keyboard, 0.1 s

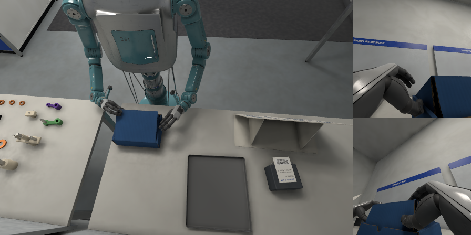R -328 848 461, 90 22 -38, -5 -80 -59, 38, tips 17 22 124, 21 74 125, 4 76 125. L -115 861 386, -78 35 -52, -15 70 70, 45, tips 16 -18 121, 21 -78 125, 4 -78 125. Base. Camera 1791, -4 90 44, 100 5 0

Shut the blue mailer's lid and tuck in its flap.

R> r1 w1 i4 e1 j1 z6 thumb 0 -2 0 index 0 3 0 middle 0 1 0 L> z14
